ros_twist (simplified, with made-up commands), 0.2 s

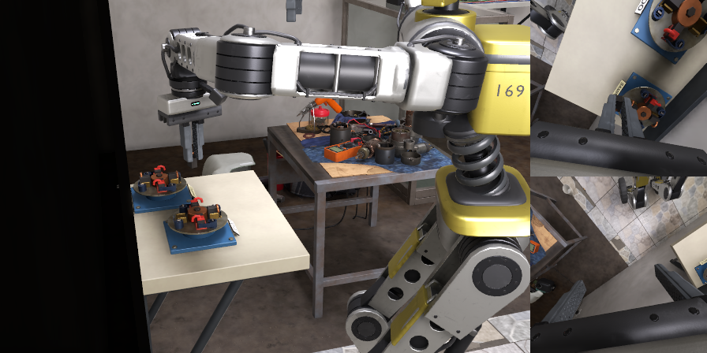R 345 -314 306, 0 0 -100, 0 100 0, 110. L 493 70 93, 0 0 -100, 73 69 0, 11. Base. Camera 168 1118 511, 16 -90 -40, -99 -17 -1

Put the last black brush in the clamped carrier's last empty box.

right_twist: {linear: {x: 0.000, y: 0.000, z: 0.000}, angular: {x: 0.00, y: 0.00, z: 0.00}}
right_gripper: {position: 0.110}
left_twist: {linear: {x: -0.033, y: 0.198, z: 0.016}, angular: {x: 0.00, y: -0.02, z: 1.52}}
left_gripper: {position: 0.000}
cmd_vel: {linear: {x: 0.000, y: 0.000}, angular: {z: 0.00}}
